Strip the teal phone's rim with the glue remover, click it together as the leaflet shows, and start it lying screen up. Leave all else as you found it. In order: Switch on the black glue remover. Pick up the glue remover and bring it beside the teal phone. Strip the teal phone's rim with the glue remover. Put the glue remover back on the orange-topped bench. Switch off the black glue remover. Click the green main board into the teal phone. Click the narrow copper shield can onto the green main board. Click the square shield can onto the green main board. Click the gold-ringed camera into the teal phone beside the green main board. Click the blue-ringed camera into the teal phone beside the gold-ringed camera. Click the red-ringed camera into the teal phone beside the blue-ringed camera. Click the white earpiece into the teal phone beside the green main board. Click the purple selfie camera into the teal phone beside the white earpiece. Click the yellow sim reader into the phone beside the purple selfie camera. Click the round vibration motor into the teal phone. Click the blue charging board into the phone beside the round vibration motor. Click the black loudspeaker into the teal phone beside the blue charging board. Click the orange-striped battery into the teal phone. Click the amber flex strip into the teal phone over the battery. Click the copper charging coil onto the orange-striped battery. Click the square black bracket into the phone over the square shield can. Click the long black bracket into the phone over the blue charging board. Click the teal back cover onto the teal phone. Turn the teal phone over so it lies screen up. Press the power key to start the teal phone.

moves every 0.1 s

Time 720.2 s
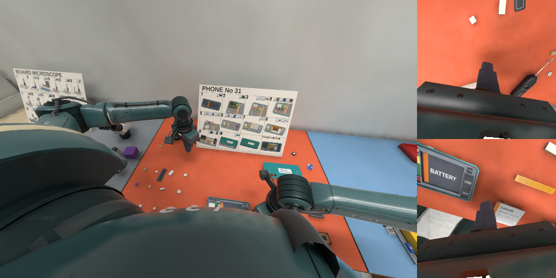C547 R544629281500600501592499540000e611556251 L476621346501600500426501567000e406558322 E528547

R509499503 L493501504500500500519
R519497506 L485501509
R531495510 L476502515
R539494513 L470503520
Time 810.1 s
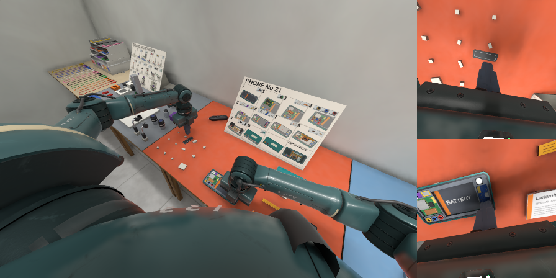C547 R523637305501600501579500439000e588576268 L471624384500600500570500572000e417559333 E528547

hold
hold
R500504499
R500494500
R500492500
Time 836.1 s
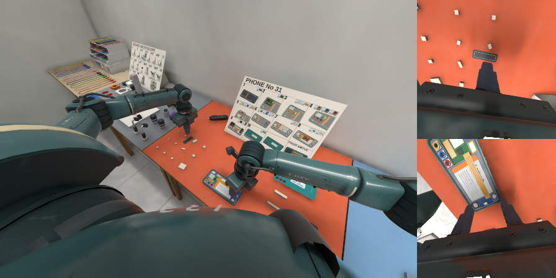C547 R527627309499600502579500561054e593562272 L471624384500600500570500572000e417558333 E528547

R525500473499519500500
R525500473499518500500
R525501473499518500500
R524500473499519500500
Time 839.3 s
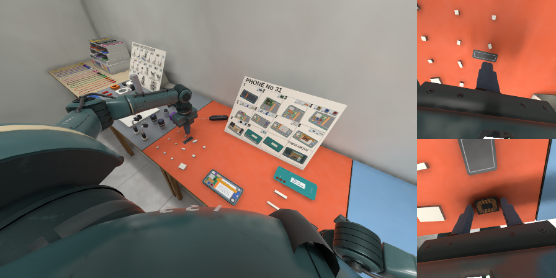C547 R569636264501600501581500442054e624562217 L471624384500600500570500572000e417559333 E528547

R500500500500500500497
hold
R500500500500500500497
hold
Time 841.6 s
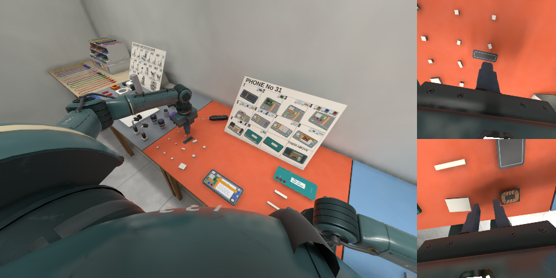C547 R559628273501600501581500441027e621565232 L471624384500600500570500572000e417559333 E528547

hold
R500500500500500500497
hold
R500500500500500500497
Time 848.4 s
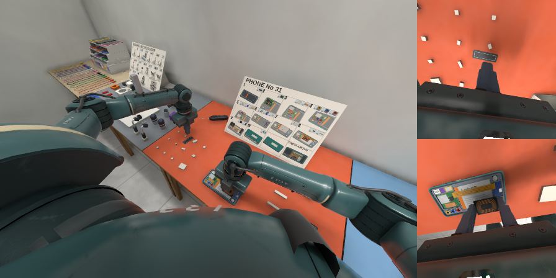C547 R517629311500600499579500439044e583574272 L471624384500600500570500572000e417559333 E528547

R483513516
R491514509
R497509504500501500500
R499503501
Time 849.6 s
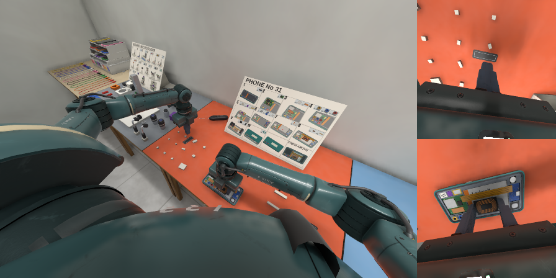C547 R513636315500600500579500439044e576576274 L471624384500600500570500572000e417559333 E528547

hold
hold
hold
R500500500500500500505
hold
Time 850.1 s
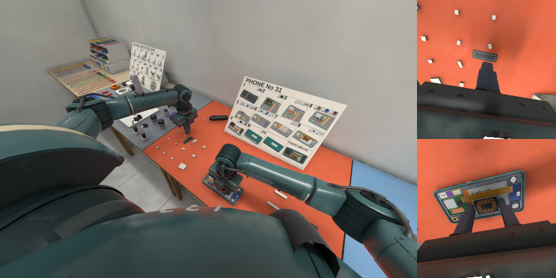C547 R513636315500600500579500439049e576576274 L471624384500600500570500572000e417559333 E528547

hold
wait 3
R500498500
R500495500
R500494500
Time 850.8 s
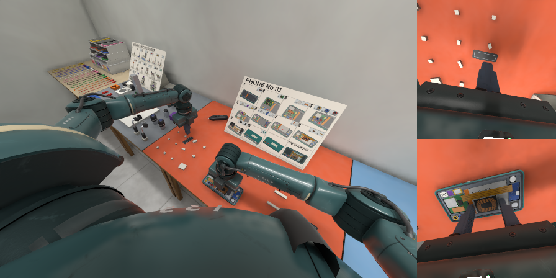C547 R513635315500600500579500439049e576576274 L471624384500600500570500572000e417559333 E528547

hold
hold
hold
R500500500500500500460
R500500500500500500460
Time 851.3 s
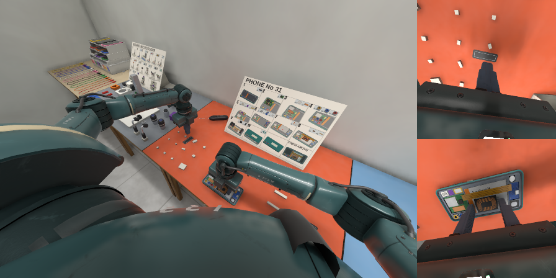C547 R513634315500600500579500439044e576575274 L471624384500600500570500572000e417559333 E528547

R500500500500500500460
R500500500500500500465
hold
hold
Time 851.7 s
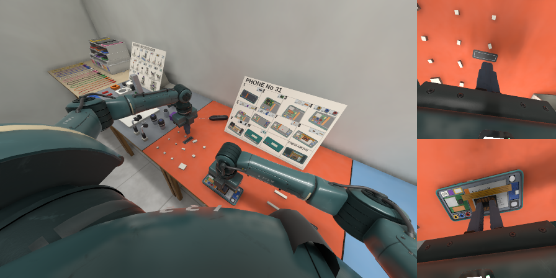C547 R513634315500600500579500439008e576575274 L471624384500600500570500572000e417559333 E528547

hold
hold
hold
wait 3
R500502500
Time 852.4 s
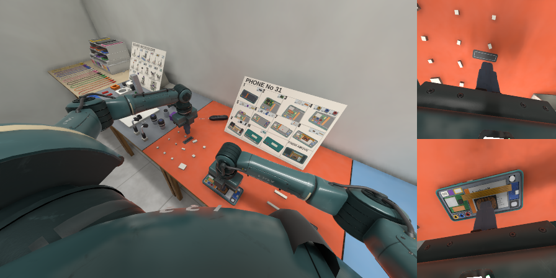C547 R513634315500600500579500439000e576575274 L471624384500600500570500572000e417559333 E528547

R501504501
R501506501501500499500
R500506500
R499506499500500500500
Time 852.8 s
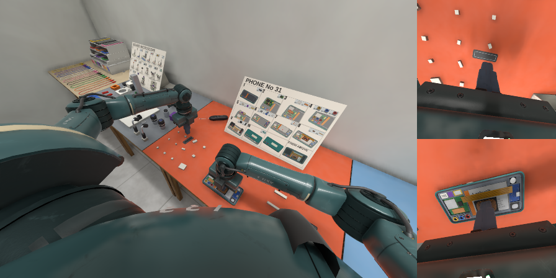C547 R513636315501600501579500439000e576576274 L471624384500600500570500572000e417559333 E528547

R500508499
R500510498
R500511498
R500512498
hold
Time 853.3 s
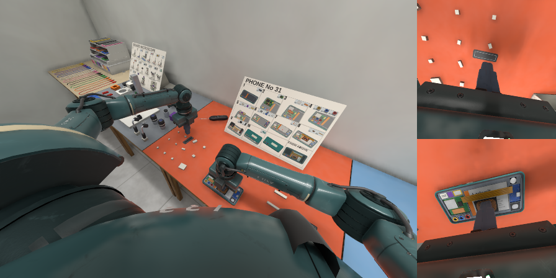C547 R513636316500600501579501439000e576576275 L471624384500600500570500572000e417559333 E528547

hold
R500502499499500500540
R501493500499500500540
R504485498500500500540
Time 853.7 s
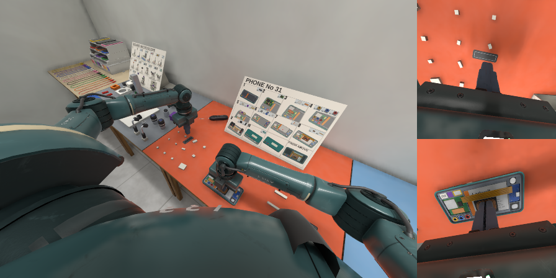C547 R513635315500600500579500439007e576576274 L471624384500600500570500572000e417559333 E528547

R510480496500500500540
R522484490500500500540
R534489484500500500533
R544494478
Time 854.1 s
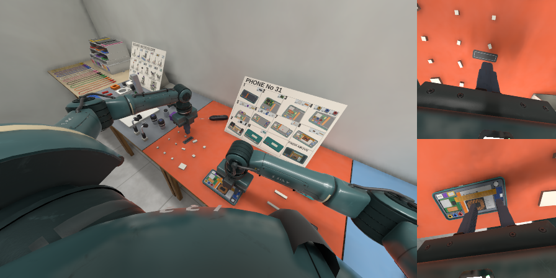C547 R522629311500600501579500439043e586573271 L471624384500600500570500572000e417559333 E528547

R548498476
R549500476
R548501476499500500500
R549500476
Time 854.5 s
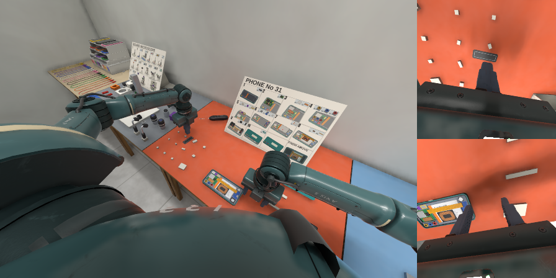C547 R542628301500600501579501439058e604571258 L471624384500600500570500572000e417559333 E528547

R549501476e535487461
R549501476
R549500476
R548500476
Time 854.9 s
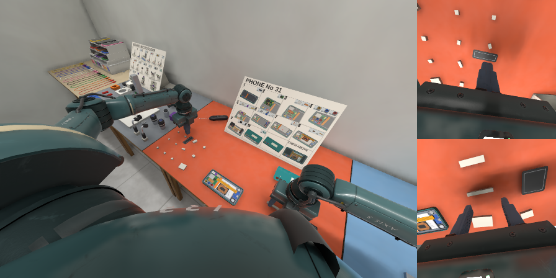C547 R562628291500600501579500439058e617566240 L471624384500600500570500572000e417559333 E528547

R546502477
R541505479499500500500
R533509484
R522512489
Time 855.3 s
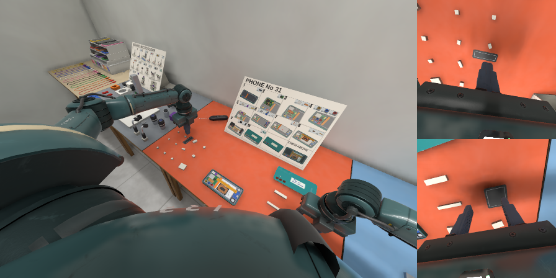C547 R579630283500600500579500439058e624561224 L471624384500600500570500572000e417559333 E528547

R513513494
R505509498
hold
hold
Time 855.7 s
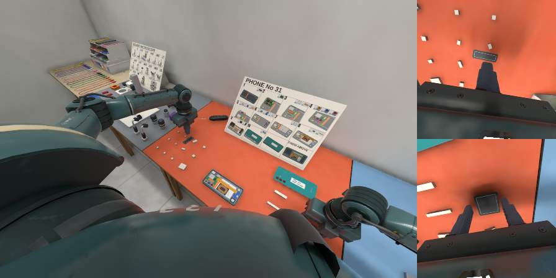C547 R583634281500600500579500439058e624561221 L471624384500600500570500572000e417559333 E528547

hold
R500501498
R499502497
R499505497501501499500
R500506499
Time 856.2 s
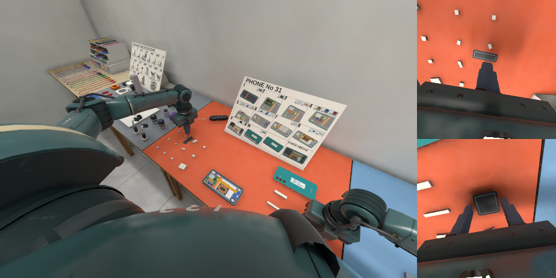C547 R583635280501600501579500438058e624562220 L471624384500600500570500572000e417559333 E528547

R501505500
R500503501
R500502500
R500501500
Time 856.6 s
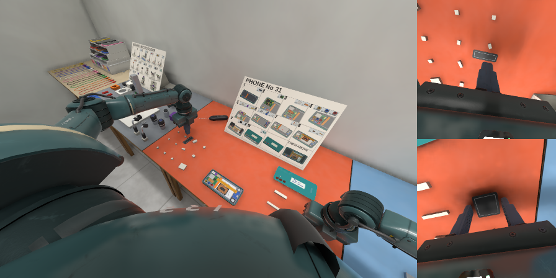C547 R583636280501600501578500438058e624562220 L471624384500600500570500572000e417559333 E528547

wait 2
R500500500500500500497
R500500500500500500496
hold
R500500500500500500497
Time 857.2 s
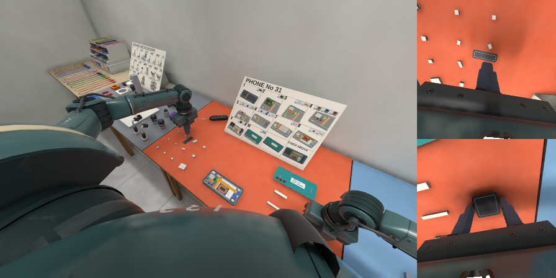C547 R583636280501600501578500438054e624563220 L471624384500600500570500572000e417559333 E528547

hold
R500500500500500500497
hold
R500500500500500500497
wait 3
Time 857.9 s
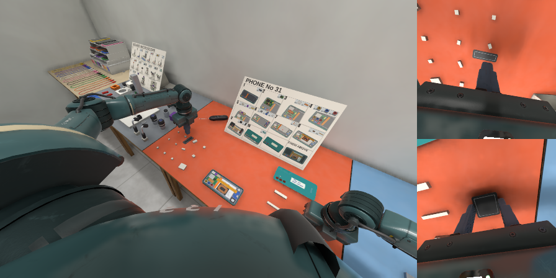C547 R583636280501600501578500438047e624563220 L471624384500600500570500572000e417559333 E528547

hold
R497491502
R493482505
R480479512e498497521
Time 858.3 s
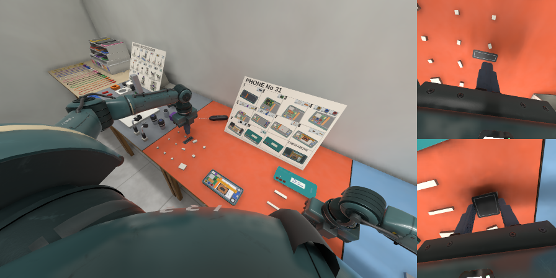C547 R581632282501600501578500438047e624562221 L471624384500600500570500572000e417559333 E528547

R467484519
R458490525
R454495529
R452499530
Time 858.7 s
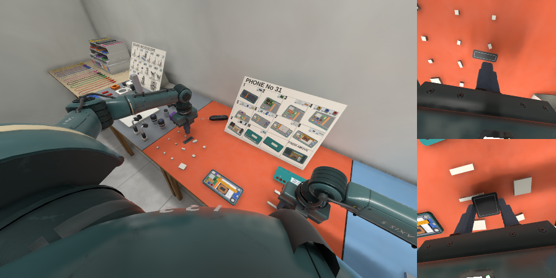C547 R563628292501600501578500438047e619565238 L471624384500600500570500572000e417559333 E528547

R451500529
R452500529500500501500e467509546
R452500529e464506544
R452500529
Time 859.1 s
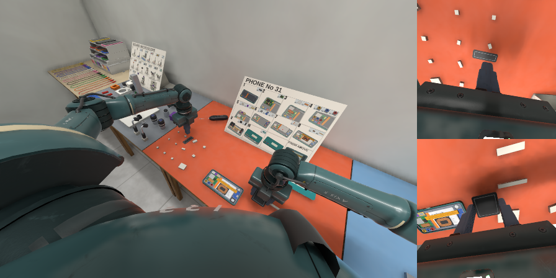C547 R543628304500600500579500438047e605569258 L471624384500600500570500572000e417559333 E528547

R451500529
R452500530
R452500529
R453500529
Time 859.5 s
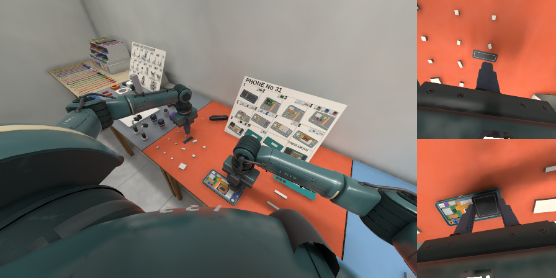C547 R522628317500600500578500438047e586571272 L471624384500600500570500572000e417559333 E528547

R453501528
R459504526
R466508521
R478512514
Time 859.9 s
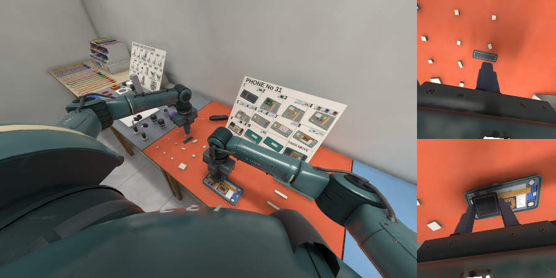C547 R506630326500600500578500438047e567570280 L471624384500600500570500572000e417559333 E528547

R487513508
R496509503
R499504501
R501501500500500500500
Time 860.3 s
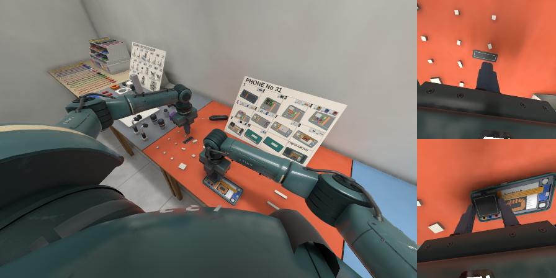C547 R504633328500600500579500438047e563571281 L471624384500600500570500572000e417559333 E528547

hold
R500500500
R500501500
R499503499
R499504499500499500500
R500504500
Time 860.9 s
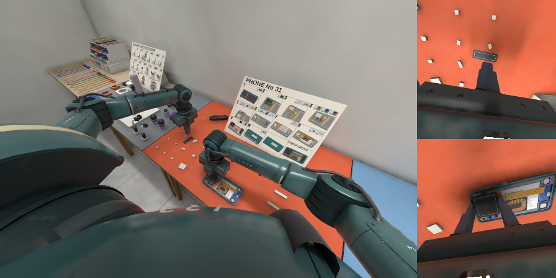C547 R504634327500600500579500438047e562572280 L471624384500600500570500572000e417559333 E528547

R500504500
R500503500
hold
hold
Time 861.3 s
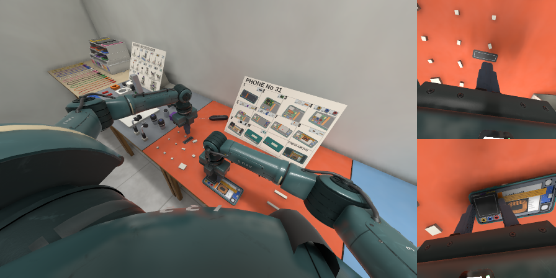C547 R504635327500600500579500439047e562572280 L471624384500600500570500572000e417559333 E528547

R500500500500500499506
hold
hold
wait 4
R500498500
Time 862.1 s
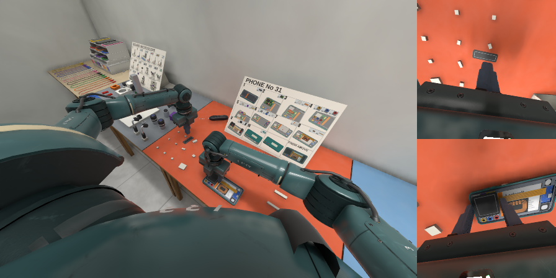C547 R504635327501600500579499439053e562572280 L471624384500600500570500572000e417559333 E528547

R500495500
hold
hold
hold
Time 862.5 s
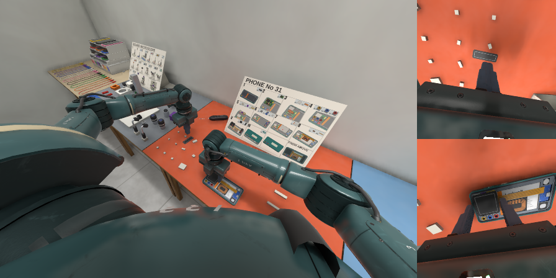C547 R504634327501600500579499439053e562572281 L471624384500600500570500572000e417559333 E528547

R500500500500500500460
R500500500500500500460
R500500500500500500460
R500500500500500500461
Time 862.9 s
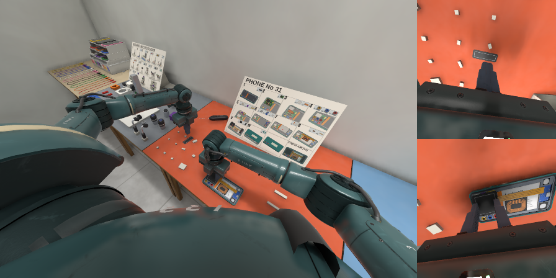C547 R504634327501600500579499439025e562572281 L471624384500600500570500572000e417559333 E528547

hold
hold
hold
hold
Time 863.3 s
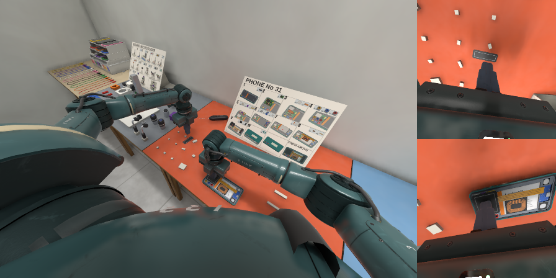C547 R504634327501600500579499439000e562572281 L471624384500600500570500572000e417559333 E528547

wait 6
R500501500
R500503500501500500500
R500506500
R500507499
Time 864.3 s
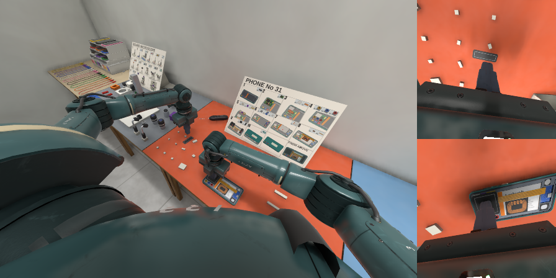C547 R504635327501600501579500439000e562572280 L471624384500600500570500572000e417559333 E528547

R500507499
R500509499
R500511499
R501514499
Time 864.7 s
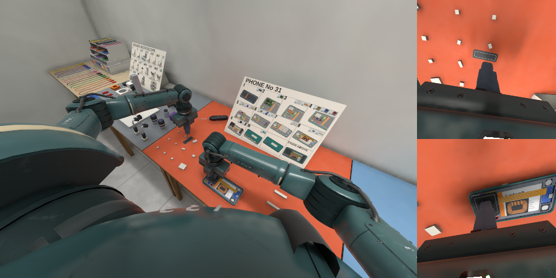C547 R504636328501600501579500439000e562572281 L471624384500600500570500572000e417559333 E528547

R500514499
hold
hold
R501503499 L500508501500500500540
R501493500 L500514501500500500540
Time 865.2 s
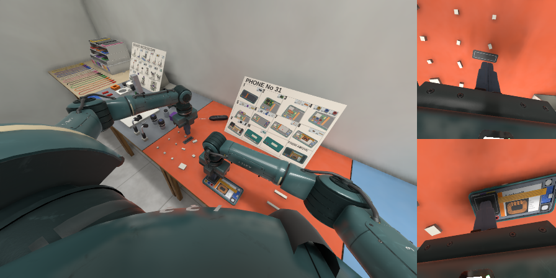C547 R504635328501600501579500439000e562572281 L471626384500600500570500572004e417559333 E528547

R502487500 L500520500500500500540
R504483500 L501520499500500500540
R512486499500495500500 L501519499500500500540
R519488499500490500500 L500514500500500500540
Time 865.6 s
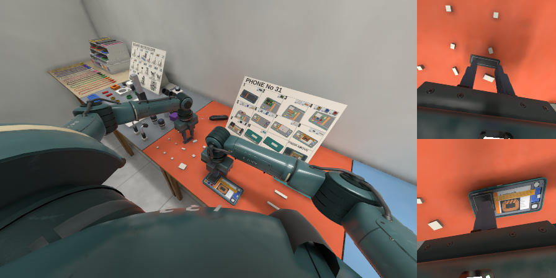C547 R508629327501600501582500442000e565570281 L471634384500600500570500572040e419562333 E528547

R529491499500485500500 L499508500500500500537
R535493499500482500500
R538496498499480500500
R539497498499480500500
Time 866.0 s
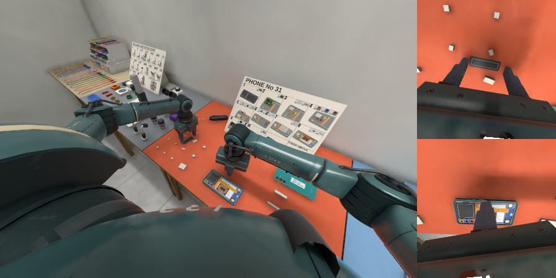C547 R522627327501600501594500465000e578567279 L471635384500600500570500572072e419563332 E528547

R539498498499480500500
R540498498500480500500
R540498498500480500500
R539498498500480500500
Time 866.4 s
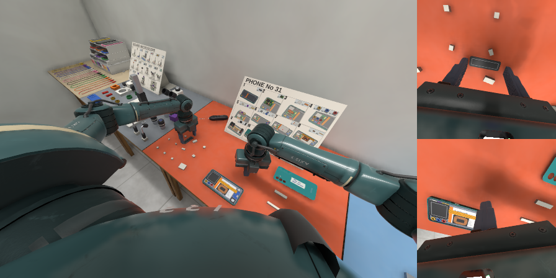C547 R538626326500600501600500494000e590564273 L471635384500600500570500572072e419563332 E528547

R539498499500480500500
R539498498499480500500
R539498498499480500500
R539498498500480500500
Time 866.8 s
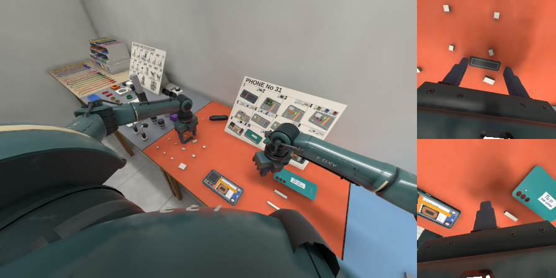C547 R555625325500600500597500522000e600561267 L471635384500600500570500572072e419563332 E528547

R540498498500480500500
R540498498500480500500
R539498498500480499500
R538498499500480499500
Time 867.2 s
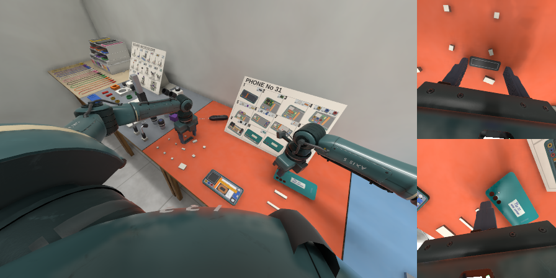C547 R571624324500600501587500549000e608557261 L471635384500600500570500572072e419563332 E528547

R536498499499480500500
R533498499499480500500
R528498499500480500500
R522498498500480500500
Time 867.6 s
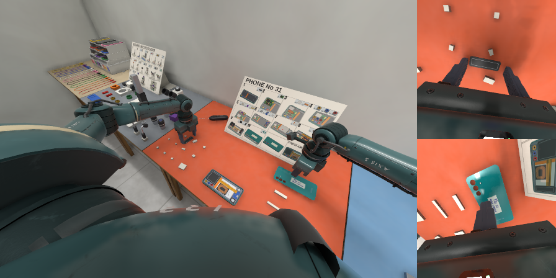C547 R584623324500600500570500572000e613555256 L471635384500600500570500572072e419563332 E528547

R517499499500483500500
R513500500500487500500
R506500500500493500500
hold
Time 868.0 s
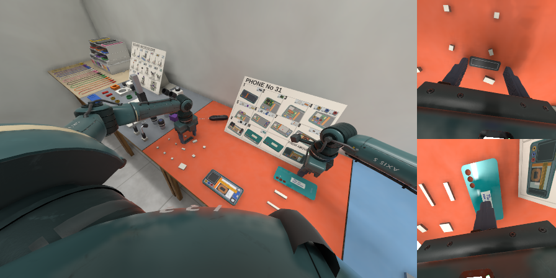C547 R588622324500600500557500582000e614554254 L471635384500600500570500572072e419563333 E528547

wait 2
L499500499
R500500500 L498501499501499500500
L498503499
L498505499501499500500
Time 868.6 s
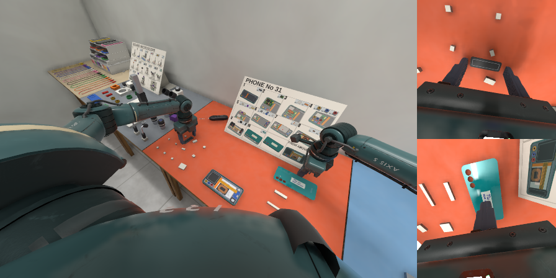C547 R588622324500600500558500582000e614554254 L470636383500600501569499572072e419563332 E528547

L499505500
L499504500
hold
L500502499
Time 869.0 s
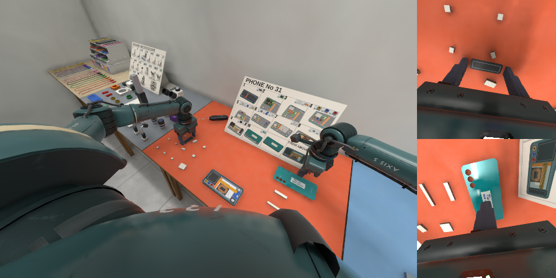C547 R588622323500600500558500582000e614554254 L470637383500600501569499573072e419563332 E528547

hold
hold
L500502500500499500497
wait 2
L501502500500500500497
